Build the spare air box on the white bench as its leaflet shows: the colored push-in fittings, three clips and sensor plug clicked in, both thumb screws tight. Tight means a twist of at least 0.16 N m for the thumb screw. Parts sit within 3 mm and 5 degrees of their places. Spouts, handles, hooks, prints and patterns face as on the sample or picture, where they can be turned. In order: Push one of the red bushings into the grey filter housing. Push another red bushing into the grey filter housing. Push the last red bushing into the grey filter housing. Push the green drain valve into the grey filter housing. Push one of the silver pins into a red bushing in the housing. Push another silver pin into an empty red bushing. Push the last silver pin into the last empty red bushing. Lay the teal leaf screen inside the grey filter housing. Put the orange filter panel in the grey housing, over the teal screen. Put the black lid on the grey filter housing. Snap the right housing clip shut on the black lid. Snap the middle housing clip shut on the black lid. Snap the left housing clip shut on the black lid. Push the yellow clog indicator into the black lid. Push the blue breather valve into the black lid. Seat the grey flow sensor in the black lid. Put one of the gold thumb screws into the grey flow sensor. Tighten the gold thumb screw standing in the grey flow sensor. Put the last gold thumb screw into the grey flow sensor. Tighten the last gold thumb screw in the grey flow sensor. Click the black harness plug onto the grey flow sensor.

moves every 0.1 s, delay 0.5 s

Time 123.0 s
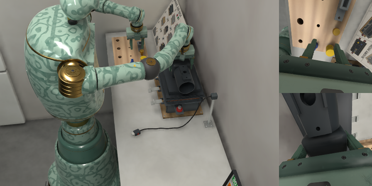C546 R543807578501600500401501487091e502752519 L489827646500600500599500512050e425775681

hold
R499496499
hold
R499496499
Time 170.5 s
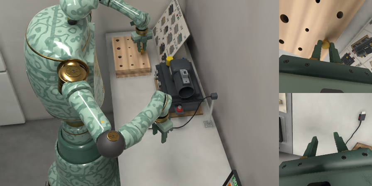C546 R513815479500600499439501580046e469748423 L496835654500600501592500538022e433762685

L520477453500499500500
L519477451500499500500
L519477452
L519477452499499500500
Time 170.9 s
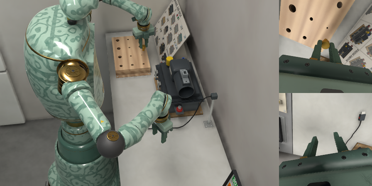C546 R513815479500600499439501580046e469748423 L500823644500600501592500539022e440763683

L520476452499498500500e544497471
L520476452
L519477453
L519477452500499500500
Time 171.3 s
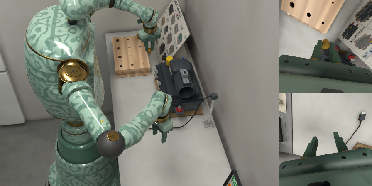C546 R513815479500600499439501580046e469748423 L508814624500600501592499540022e458767675

L519477452
L519477452499499500500e532485460
L519477453e528485459
L519476453499499499500e525483456
